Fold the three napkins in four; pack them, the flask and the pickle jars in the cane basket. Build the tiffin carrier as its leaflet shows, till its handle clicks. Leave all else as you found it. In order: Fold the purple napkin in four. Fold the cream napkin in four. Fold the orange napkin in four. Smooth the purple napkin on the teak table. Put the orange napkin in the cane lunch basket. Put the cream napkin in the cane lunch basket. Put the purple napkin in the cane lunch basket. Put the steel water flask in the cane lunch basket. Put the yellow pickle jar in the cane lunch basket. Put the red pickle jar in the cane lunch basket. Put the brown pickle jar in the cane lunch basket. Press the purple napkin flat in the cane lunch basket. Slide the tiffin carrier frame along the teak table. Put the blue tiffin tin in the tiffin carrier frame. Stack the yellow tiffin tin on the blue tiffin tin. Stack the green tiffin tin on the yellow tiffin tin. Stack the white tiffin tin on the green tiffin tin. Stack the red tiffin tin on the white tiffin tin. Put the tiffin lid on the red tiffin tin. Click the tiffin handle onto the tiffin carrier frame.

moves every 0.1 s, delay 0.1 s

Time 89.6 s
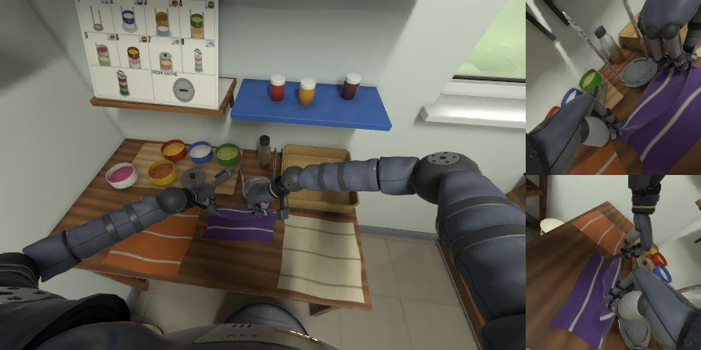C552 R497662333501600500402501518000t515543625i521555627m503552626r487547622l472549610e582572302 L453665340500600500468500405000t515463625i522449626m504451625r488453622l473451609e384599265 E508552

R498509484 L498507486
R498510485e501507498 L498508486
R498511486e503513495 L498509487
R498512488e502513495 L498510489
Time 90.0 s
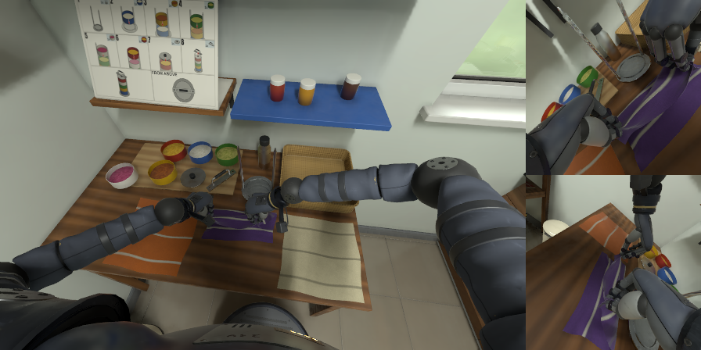C552 R496665326500600501402500518000t515543625i521555627m503552626r487547622l472549610e583575301 L452668334500600500468500405000t515463625i522449626m504451625r488453622l473451609e383598261 E508552

R499513489 L498510490
R499514490 L499511491
R499514491 L499512492
R499514494 L499512494
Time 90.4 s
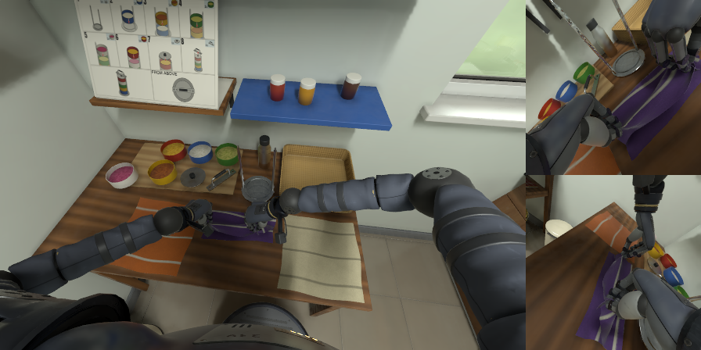C552 R495671322500600500402500518000t515543625i521555627m503552626r487547622l472549610e582579299 L451673330500600500468500405000t515463625i522449626m504451625r488453622l473451609e383600258 E508552

R499515495 L499512495
R499516497e497514494 L500513497
R500515498e500517491 L500512498
R500509499 L500507499
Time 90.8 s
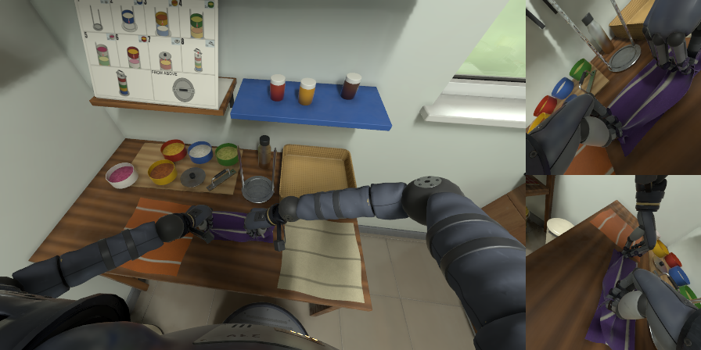C552 R495678320500600500402500518000t515543625i521555627m503552626r487547622l472549610e581586296 L451678328500600500468500405000t515463625i522449626m504451625r488453622l473451609e384602257 E508552

L500503499
hold
hold
hold
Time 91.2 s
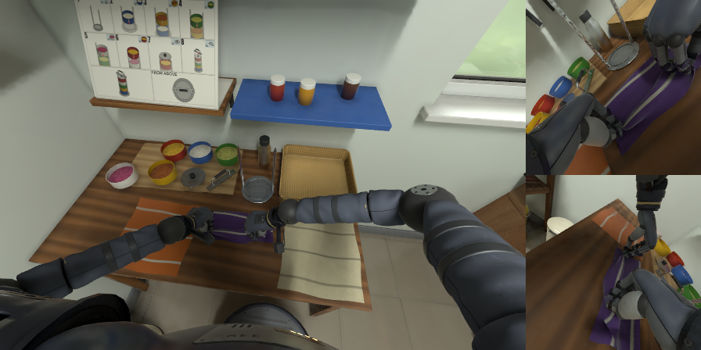C552 R495680320500600500402500518000t515543625i521555627m503552626r487547622l472549610e581587296 L451680327500600500468500405000t515463625i522449626m504452625r488453622l473451609e384602257 E508552

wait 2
R501501502 L500500501
R501502503 L500501503
R501503504 L501502505500501500500
R501503505 L501502505
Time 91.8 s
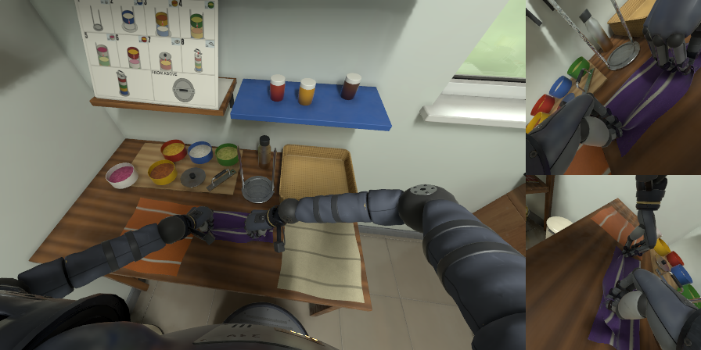C552 R495680321500600500402500518000t515543625i521555627m503552626r487547622l472549610e580587296 L451680329500600500467500405000t515463625i522449626m504452625r488453622l473451609e385602257 E508552

R501503505499501500500 L500502504
R501503504 L500502503
R501502502
Ri499489496
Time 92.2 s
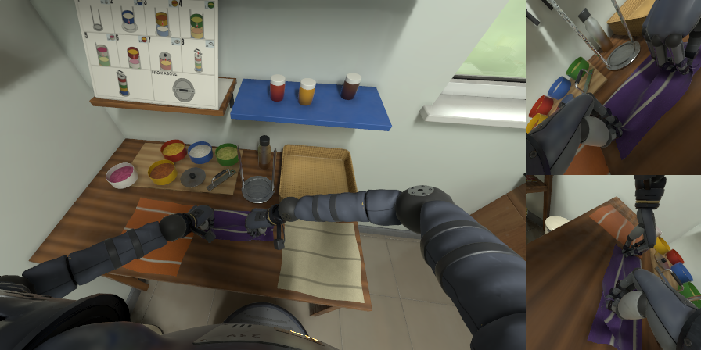C552 R495681323500600500402500519000t515543625i521555627m504551626r487547622l472549610e580587296 L451681330500600500467500406000t515463625i522449626m504452625r488453622l473451609e385603258 E508552

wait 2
R504502500t501513495i499490496m501496498r500501500l500501500 L500500501500499501500t501483494i499509497m500502499r500499500l499499500
R506502500t500507497i499494497m501499498r500504500l500504500 Lt500489496i499504498m500499499r500496500l499496500
R507502499t500492500i500505499m500510500r500512500l499512500 Lt500503499i499491500m500488501r500488500l499486500
R506502499t499496500i500500499m500504500r500508500l500506500 Lt500498499i499495500m500494500r500493500l500494500
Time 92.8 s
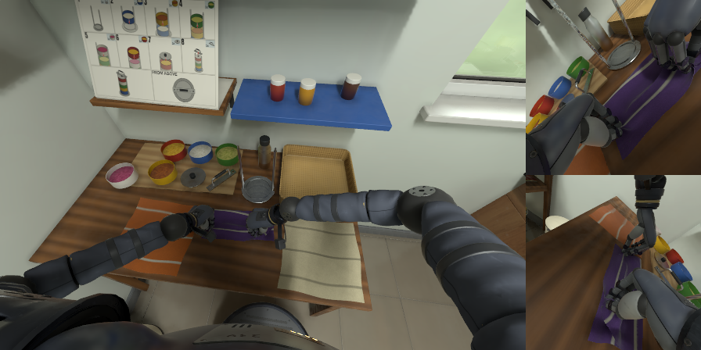C552 R497681323500600500402500519000t516543624i521556626m504552626r487549622l472551610e581587296 L451681330500600500468500405000t515463625i521450626m504450625r488451622l472449609e386603258 E508552

R504502499t500486500i500508499m500511500r500512500l500510500 Lt500508499i500487498m500487500r500490499l500491500
R503500499501499500500t500493500i500503500m500503500r500504500l501505500 Lt500503500i500495499m500497500r500496500l501497500
R504500499t500484500i499512500m500510500r500511500l500510500 Lt500511500i500489500m500490500r500489500l501489500
R504500499t500491500i500504500m500503500r500504500l501505500 Lt500504501i500496501m500497501r500494501l501494500
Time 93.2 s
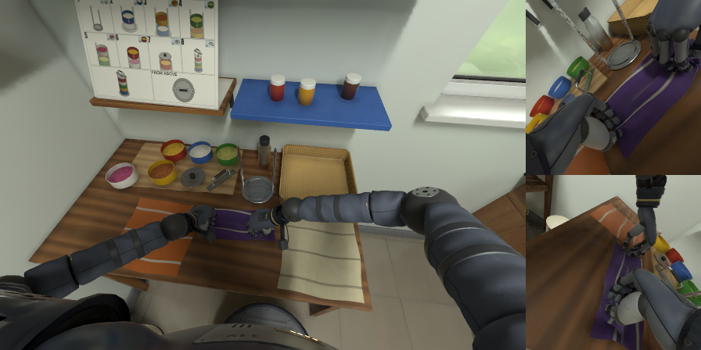C552 R498682322500600500402500519012t515534624i521561625m504561625r487560622l472561610e582587295 L451681330499600500468500405012t515466624i521440625m504439625r488441621l472439610e386603258 E508552

R504500499t500484499i500511500m500510500r500511500l500512500 Lt500511500i500489500m500489500r500488500l500488500
R503500499t500491499i500503500m500503500r500504500l501505499 Lt500503500i500498500m500497500r500496500l500497500
R503500500t500486499i500509500m500509500r500510500l500510499 Lt500510500i500491500m500490500r500490500l500490500
R503500500t500496501i500507500 Lt500507500
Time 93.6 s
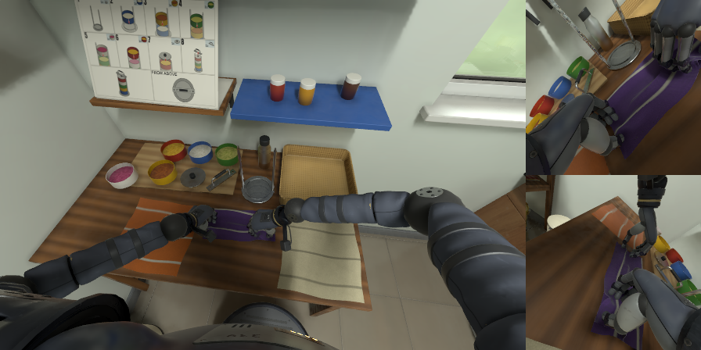C552 R500682322500600501402500518036t515518623i521570625m504569625r487570622l473572609e583587295 L451681330499600500468500405029t515475624i521431625m504431625r488430622l472429610e386603258 E508552

Rt500501501i500507500
Ri500504500
Rt500505500i500497500m500498500r500493500l500494500
Rt501509499i500492499m500495499l500493500
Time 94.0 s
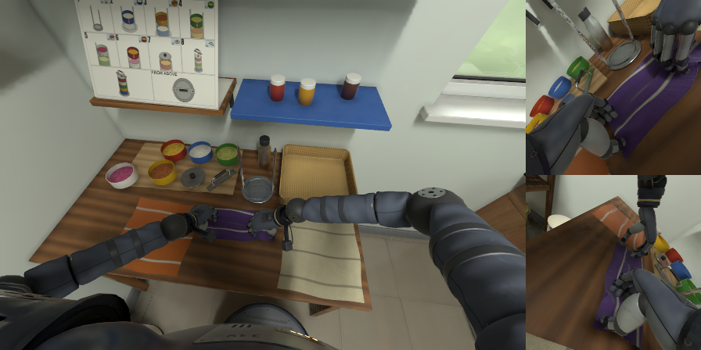C552 R500682322500600501402500518044t515517624i521577625m504575625r487576622l472577609e584587295 L451681330499600500468500405042t515482624i521425625m504424626r488424622l473422610e386603258 E508552

Rt501511498i500491499m500495499r500493500
Rt500507499m500496499r500496500l500496500
Rt500502500m500497500r500496500l500496500
Rt499498501r500496500l500496500
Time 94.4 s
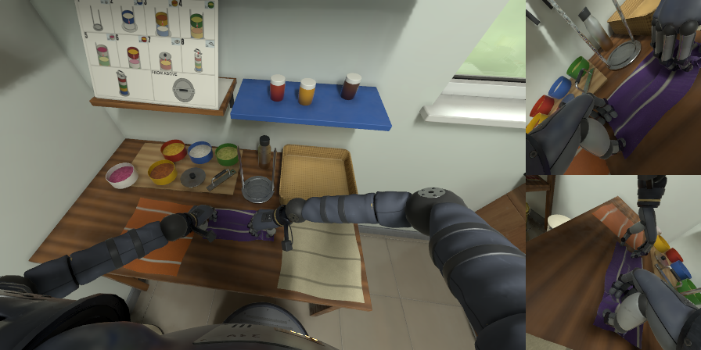C552 R500682322500600501402500518028t516526623i521568624m504569624r487568622l472570609e584587295 L451681330499600500468500405042t515482624i521425625m504424626r488424622l473422610e386603258 E508552

R500496499i500500501 L500496500
R500488499i500499501m500499501r500497500l500498500 L500489500
R501482500t500494501i500507501m500507501r501508500l500511500 L500482500
R501479501e507484505 L500479499
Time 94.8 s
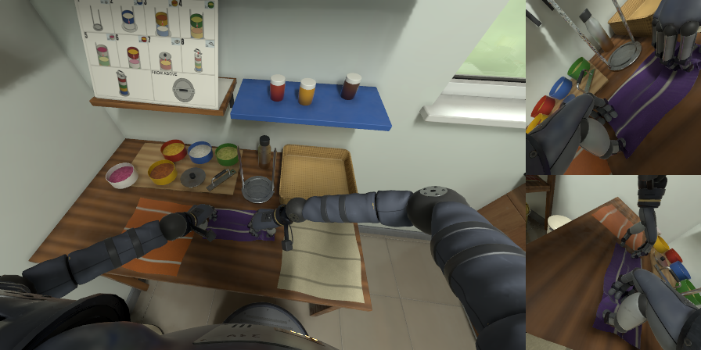C552 R500678322500600501402500518029t515524624i521568625m504568625r487564622l472566609e586584295 L451678330499600500468500405042t515482624i521425625m504424626r488424622l473422610e384601259 E508552

R500483500m500507500 L500483499
Rr500506500 L500492500
Rt500499500
hold
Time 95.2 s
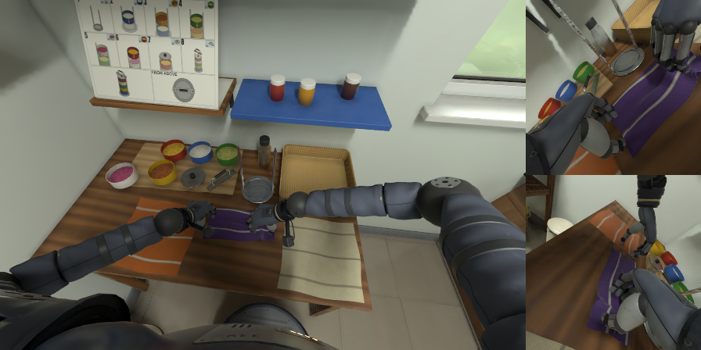C552 R501673322500600501402500518041t515519625i521575626m504575626r488574622l472577609e587581296 L451672330499600500468500405042t515482624i521425625m504424626r488424622l473422610e383599259 E508552

R498499501t500497500i500502500m500502500r500503500l500503500 L497498500
R493498503 L489494499
R488498505t500495500i500505500m500505500r500505500l501505500 L481491499
R484498506 L476489499
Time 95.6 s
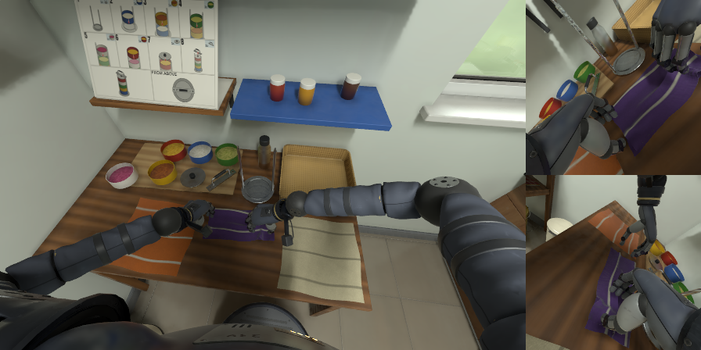C552 R498672323500600500402500518045t515517625i521577626m504577626r488577622l472580609e584581297 L447670330499600500468500405042t515482624i521425625m504424626r488424622l473422610e379595258 E508552

R482497507t500495500i500505500m500505500r500505500l500505500 L473488499
R481497507t500496500i500504500r500504500l500503500 L471487499
R481498508500499500500 L469485499
R479500508500498500500m500501500l500501500 L468484499
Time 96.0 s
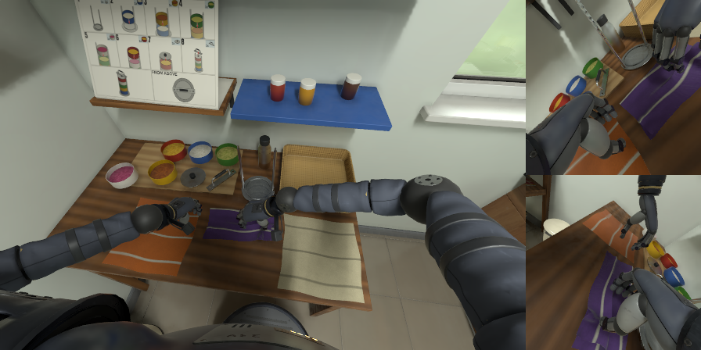C552 R491672326500600500402500518056t515511625i521582626m504582626r488583622l472585609e577583299 L436665329499600500468500405042t515482624i521425625m504424626r488424622l473422610e372582257 E508552

R478502507500497500500 L467485499
R478503506500497500500 L465488499
R477502507500497500500e475505502 L464490500
R477502507500497499500 L464491500500501500500
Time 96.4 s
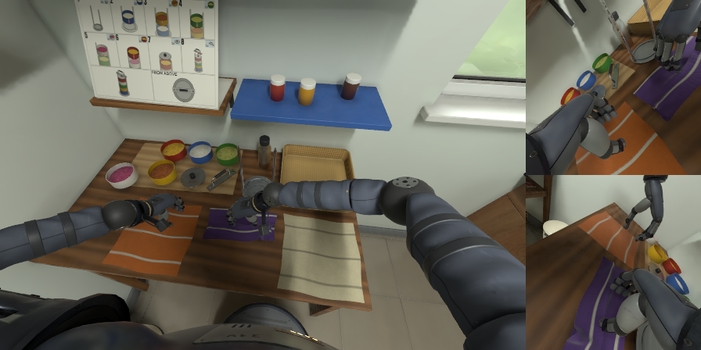C552 R481672329500600500401500514057t515511625i521583626m504583626r488584622l472586609e567586300 L421659329500600500468500405042t515482624i521425625m504424626r488424622l473422610e366566256 E508552

R478502507500497499500 L464492500
R479503506500497500500e477513494 L465492500
R483505505501497500500e480516491 L468492499
R490510503e485518489 L470493500
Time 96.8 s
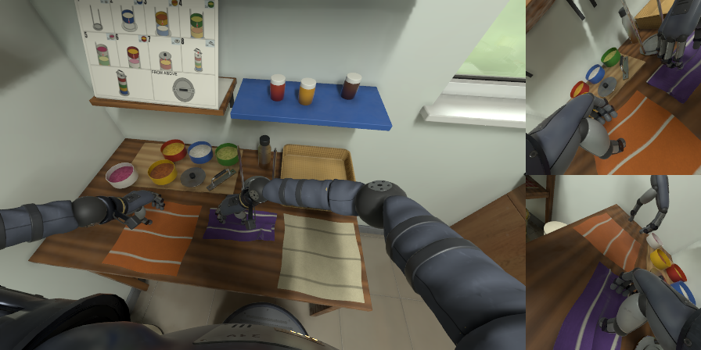C552 R472673332501600499400501509057t515511625i521583626m504583626r488584622l472586609e557590298 L406655329500600500467500406042t515482624i521425625m504424626r488424622l473422610e365552257 E508552

R495513502e489518488 L472494500500501500500
R499515501e492517488 L475495499
R500512500e494513490 L481495500
R501507499500500500500 L491497500
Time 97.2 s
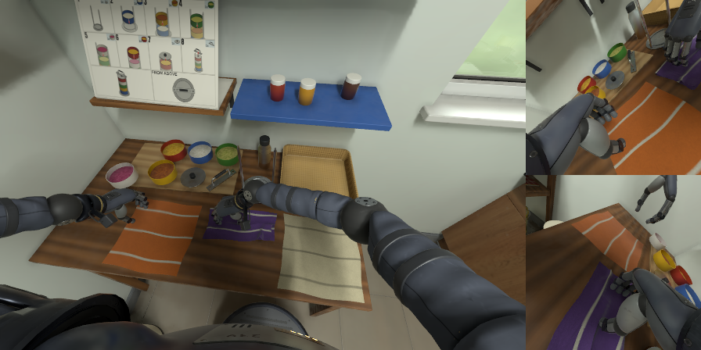C552 R470679332501600500400501508057t515511625i521583626m504583626r488584622l472586609e552598293 L394653329500600500466500406042t515482624i521425625m504424626r488424622l473422610e365544259 E508552

L498499500
hold
L500500500
R500500501
